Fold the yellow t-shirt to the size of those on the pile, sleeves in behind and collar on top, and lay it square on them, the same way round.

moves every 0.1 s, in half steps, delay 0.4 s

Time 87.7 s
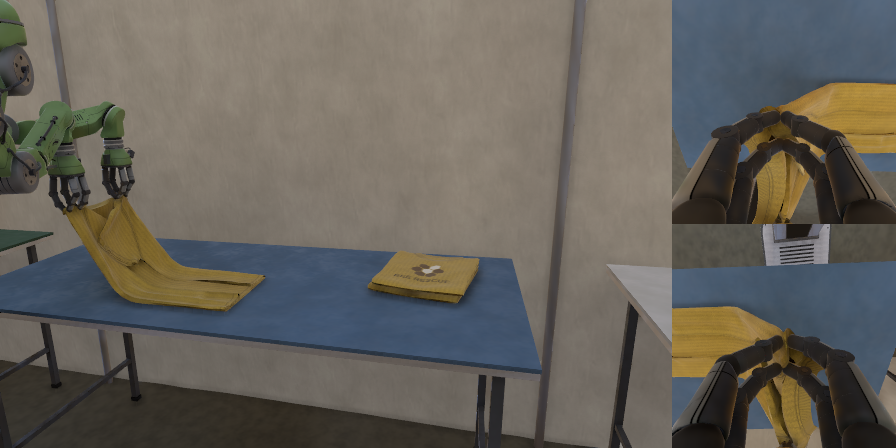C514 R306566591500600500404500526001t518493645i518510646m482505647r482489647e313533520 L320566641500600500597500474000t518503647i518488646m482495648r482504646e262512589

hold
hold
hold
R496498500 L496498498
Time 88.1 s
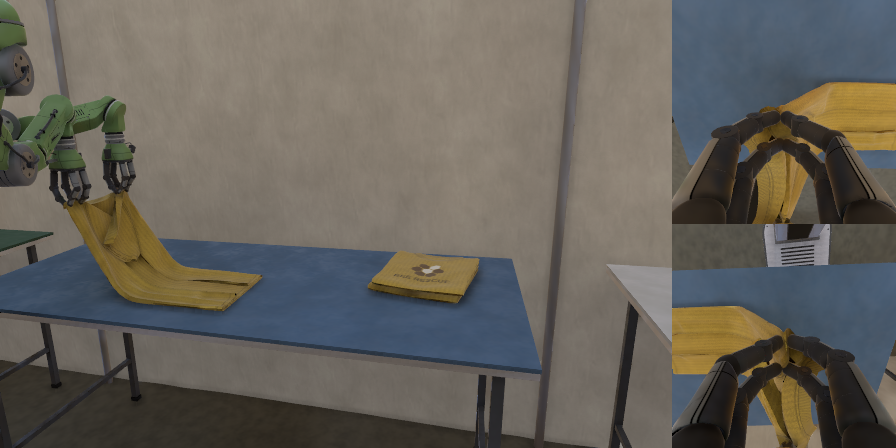C514 R307563591500600500404500526001t518493645i518510646m482505647r482489647e313529519 L321563641500600500597500474000t518503647i518488646m482495648r482504646e263509589

hold
L496498498
hold
hold
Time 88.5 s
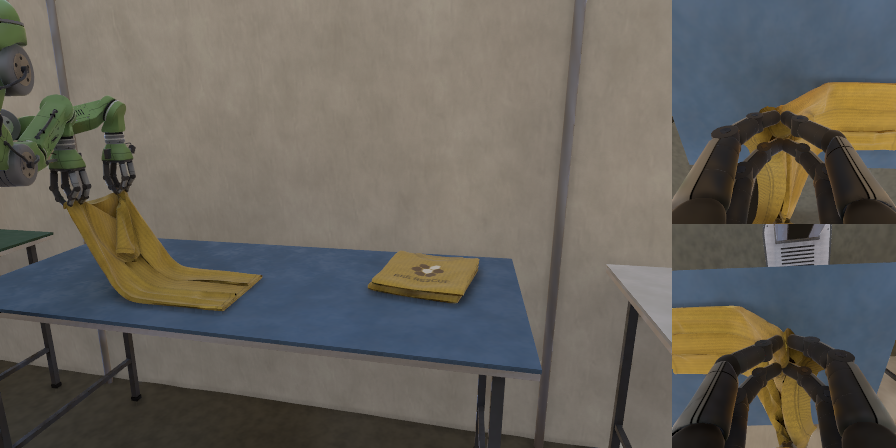C514 R307563591500600500404500526001t518493645i518510646m482505647r482489647e313529519 L320563641500600500597500474000t518503647i518488646m482495648r482504646e263509589

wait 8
B500497500
B499489500
B499477500
B498465501
B498456501
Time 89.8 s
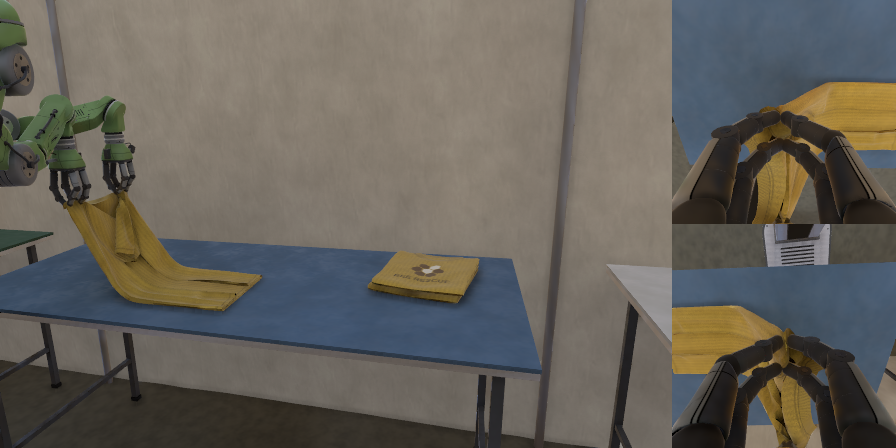C514 R307563591500600500404500526001t518493645i518510646m482505647r482489647e313529520 L320563641500600500597500474000t518503647i518488646m482495648r482504646e263509589

B498450500
B498447500
B497449500
B497454501
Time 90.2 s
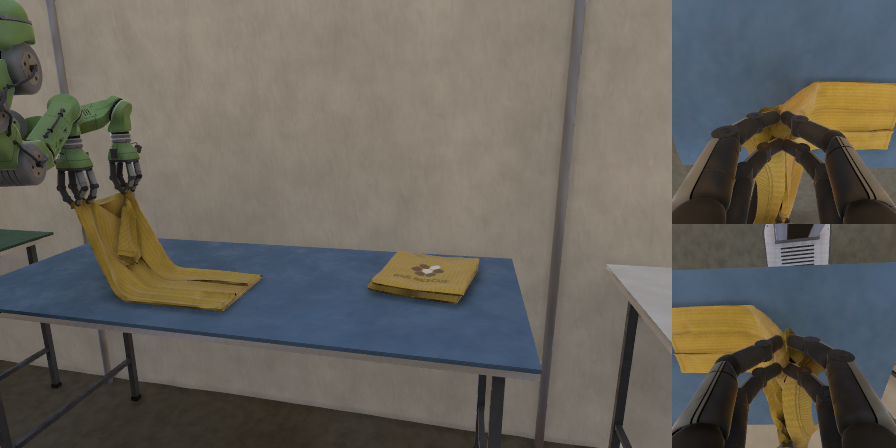C514 R316563589501600500403501526001t518493645i518510646m482505647r482489647e322529517 L329563639501600500597499475000t518503647i518488646m482495648r482504646e272509587

B498461501
B499470500
B499482500
hold
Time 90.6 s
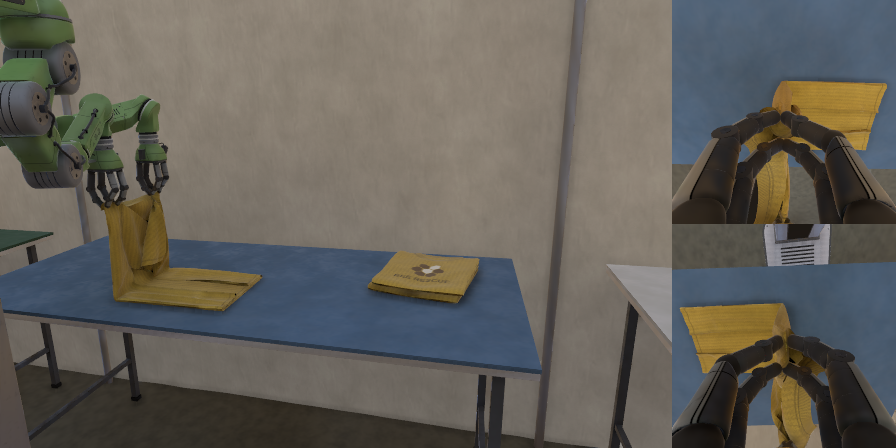C514 R340563583500600500403500526001t518493645i518510646m482505647r482489647e343529512 L353564632500600500597501474000t518503647i518488646m482495648r482504646e293509581

hold
hold
hold
hold
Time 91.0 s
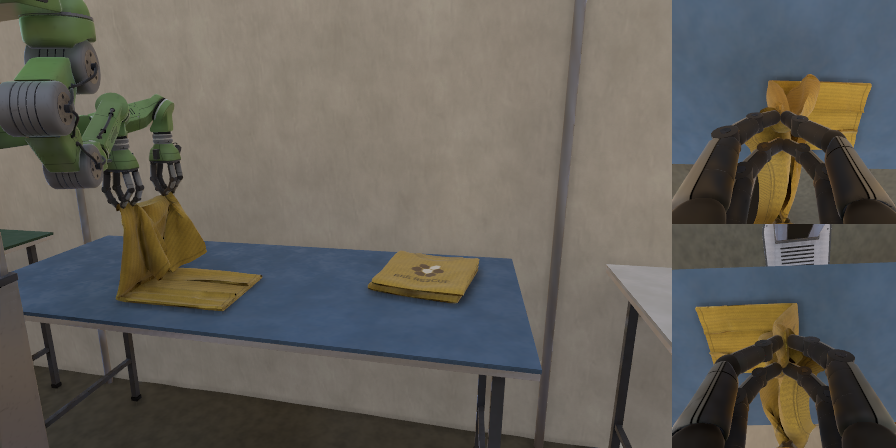C514 R350563580500600500403500526001t518493645i518510646m482505647r482489647e356529509 L364563630500600500597500475000t518503647i518488646m482495648r482504646e305509578

hold
hold
hold
hold
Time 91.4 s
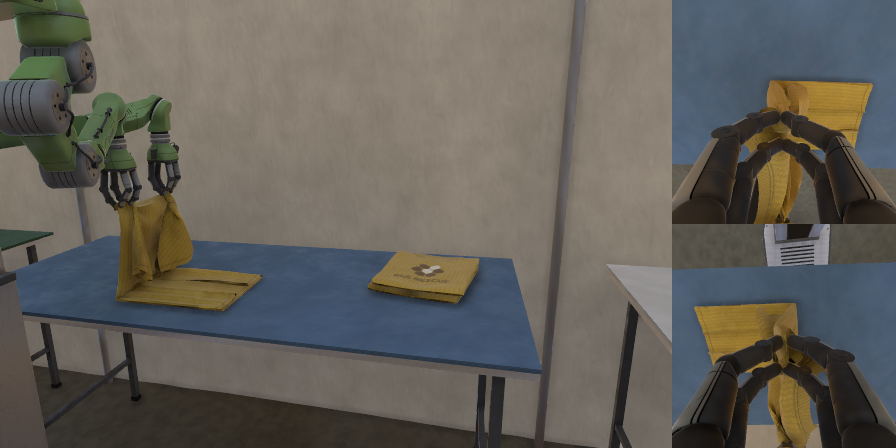C514 R348563580500600500403500526001t518493645i518510646m482505647r482489647e356529509 L361563630500600500597500475000t518503647i518488646m482495648r482504646e305509578

hold
hold
hold
hold
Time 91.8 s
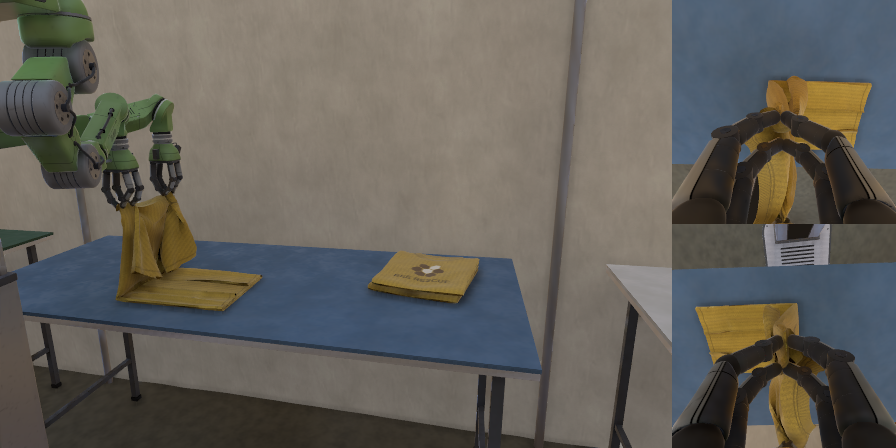C514 R350563580500600500403500526001t518493645i518510646m482505647r482489647e356529508 L363563630500600500597500475000t518503647i518488646m482495648r482504646e306509578

hold
hold
hold
hold
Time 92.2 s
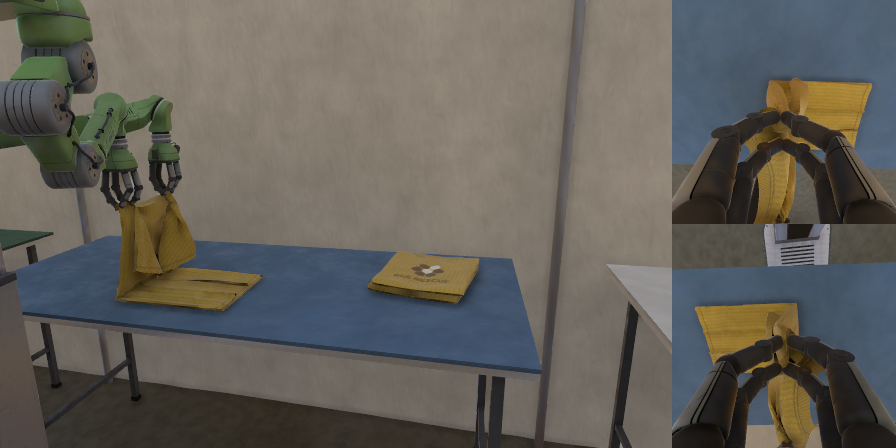C514 R349563580500600500403500526001t518493645i518510646m482505647r482489647e356529509 L362563630500600500597500475000t518503647i518488646m482495648r482504646e306509578

hold
hold
hold
hold
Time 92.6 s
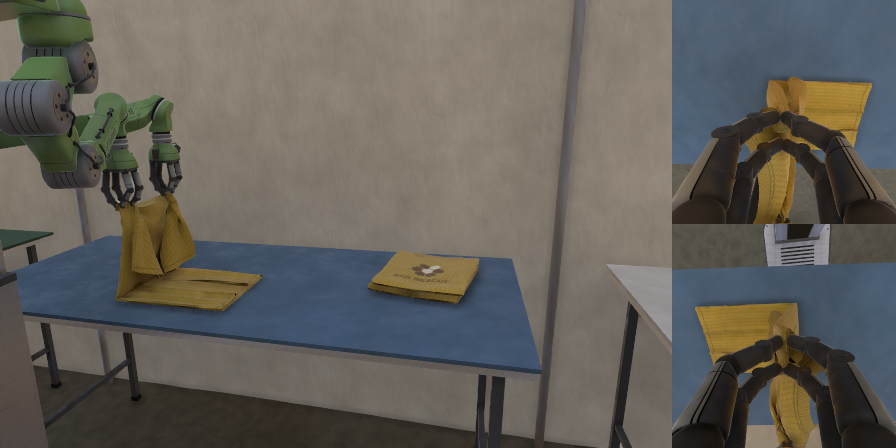C514 R349563580500600500403500526001t518493645i518510646m482505647r482489647e356529509 L363563630500600500597500475000t518503647i518488646m482495648r482504646e306509578

L498498498
hold
hold
hold
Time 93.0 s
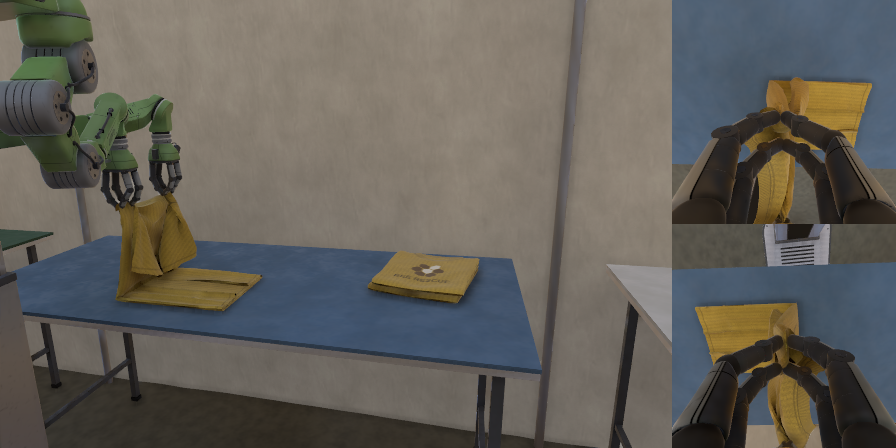C514 R349563580500600500403500526001t518493645i518510646m482505647r482489647e356529509 L363563630500600500597500475000t518503647i518488646m482495648r482504646e306509578

hold
hold
hold
hold
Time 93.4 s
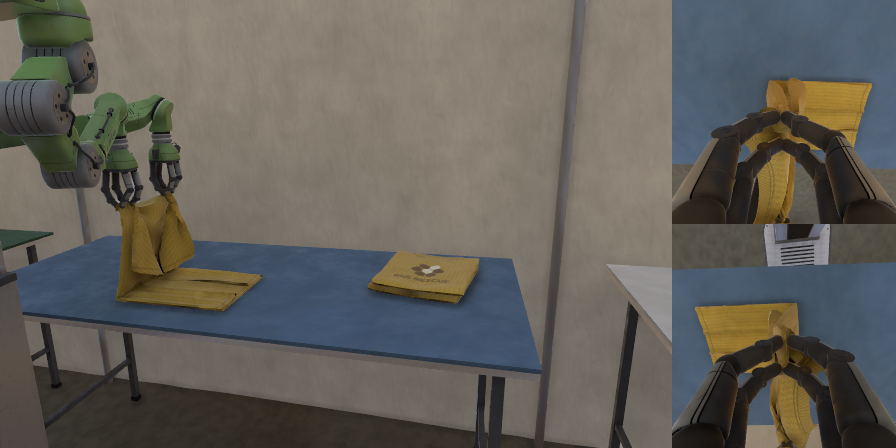C514 R349563580500600500403500526001t518493645i518510646m482505647r482489647e356529509 L363563630500600500597500475000t518503647i518488646m482495648r482504646e306509578

hold
hold
hold
hold
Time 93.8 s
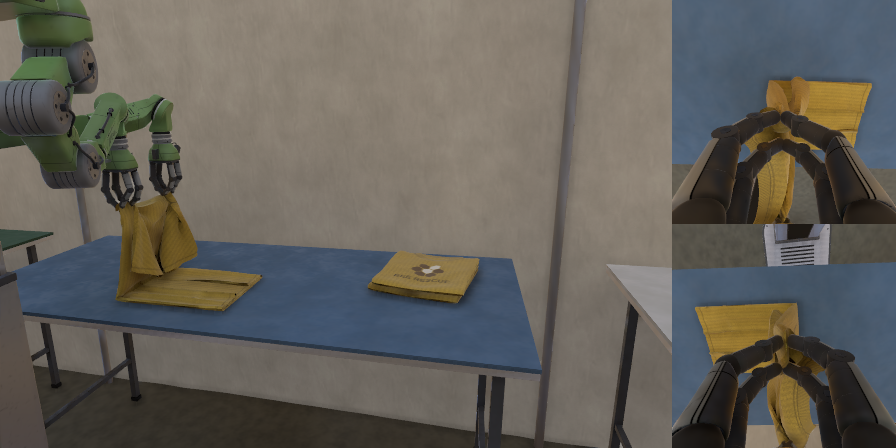C514 R349563580500600500403500526001t518493645i518510646m482505647r482489647e356529509 L363563630500600500597500475000t518503647i518488646m482495648r482504646e306509578

hold
hold
hold
hold
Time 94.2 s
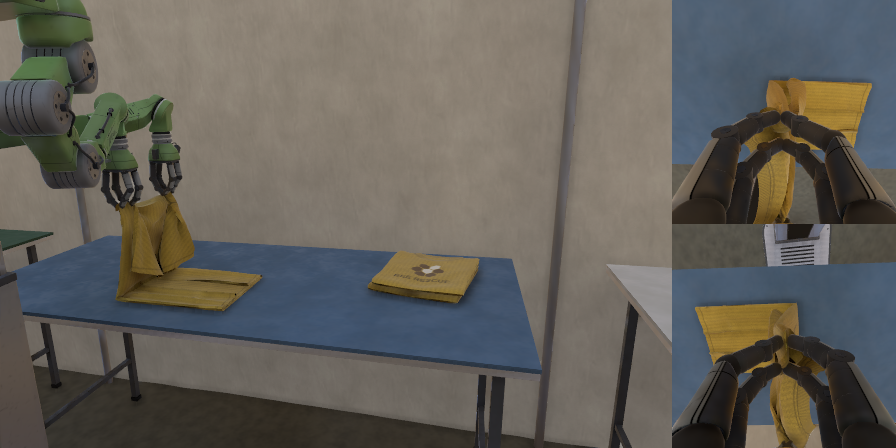C514 R349563580500600500403500526001t518493645i518510646m482505647r482489647e356529509 L363563630500600500597500475000t518503647i518488646m482495648r482504646e306509578

hold
hold
hold
hold
hold
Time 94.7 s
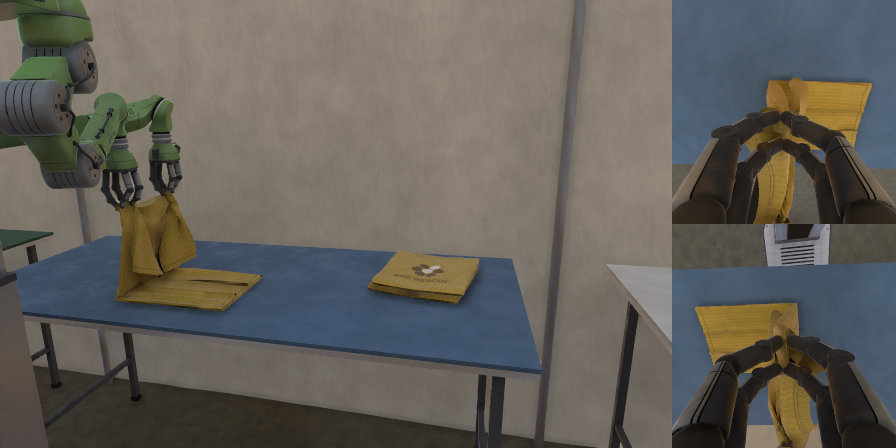C514 R349563580500600500403500526001t518493645i518510646m482505647r482489647e356529509 L363563630500600500597500475000t518503647i518488646m482495648r482504646e306509578

hold
hold
hold
hold
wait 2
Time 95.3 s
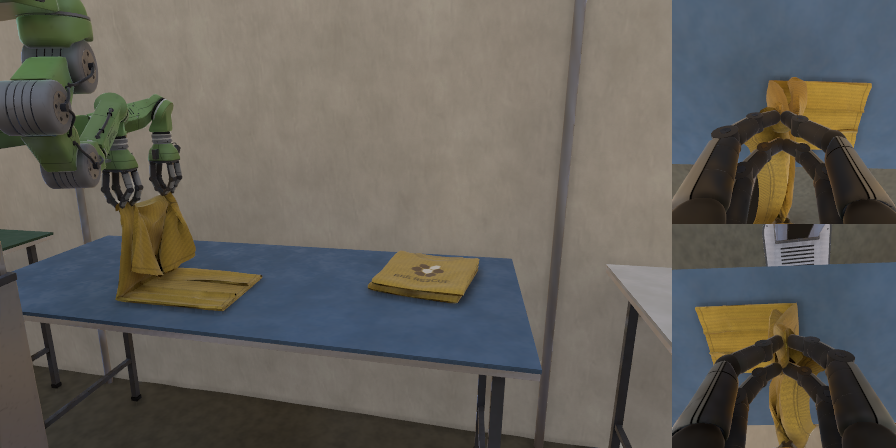C514 R349563580500600500403500526001t518493645i518510646m482505647r482489647e356529509 L363563630500600500597500475000t518503647i518488646m482495648r482504646e306509578

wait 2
R496498498 L494498498 B500500499
R494498498 L492498499 B501500497
R490500499500498500500 L488498501500498500500 B501499496
R488500501500496500500 L484498501500496500500 B502499494
R486500501500496500500 L480500500 B502498492
